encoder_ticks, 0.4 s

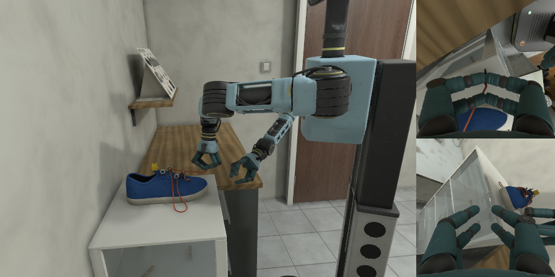R joints 26 55 -82 111 27 8 44, 356 -16 9, 36 88 -31, 63 2 78, 19, tips 19 -18 131, 19 18 131, -19 18 131, -19 -18 131. L joints 88 0 -115 70 -90 75 -112, 484 3 30, 5 19 -98, -100 6 -4, 0, tips 19 5 109, 19 -7 109, -19 -5 108, -19 5 108. Torso joints 785. Base. Camera 112 880 500, 36 -88 -33, -93 -36 -5
2340,2671,1120,3308,2350,2138,2551,19,19,-18,131,19,18,131,-19,18,131,-19,-18,131,3044,2051,740,2842,1023,2900,769,0,19,5,109,19,-7,109,-19,-5,108,-19,5,108,785,0,0,2048

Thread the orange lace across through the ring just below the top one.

2340,2671,1120,3308,2350,2138,2551,19,19,-17,131,19,17,132,-19,17,132,-19,-17,132,3010,2096,732,2847,1016,2849,695,1,19,-1,104,19,4,101,-19,3,101,-19,-3,101,785,0,0,2048
